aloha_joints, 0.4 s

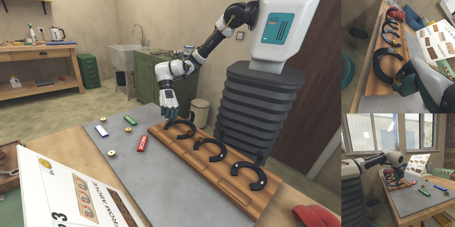R joints -8 38 118 59 -72 -34, 373 -283 54, 0 0 -100, 64 77 0, 11, tips 15 28 124, 16 62 126, 7 45 70, -10 42 62, -21 40 56. Torso joints 442. Base. Camera 910 48 447, -73 -46 -50, -55 83 5
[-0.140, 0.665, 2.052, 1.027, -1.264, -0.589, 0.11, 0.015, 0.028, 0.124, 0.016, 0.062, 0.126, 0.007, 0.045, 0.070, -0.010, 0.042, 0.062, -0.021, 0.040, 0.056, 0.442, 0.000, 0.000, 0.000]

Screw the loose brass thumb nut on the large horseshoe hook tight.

[-0.140, 0.665, 2.053, 1.026, -1.264, -0.587, 0.17, 0.010, 0.025, 0.124, 0.021, 0.066, 0.126, 0.007, 0.045, 0.069, -0.010, 0.042, 0.062, -0.021, 0.040, 0.057, 0.442, 0.000, 0.000, 0.000]
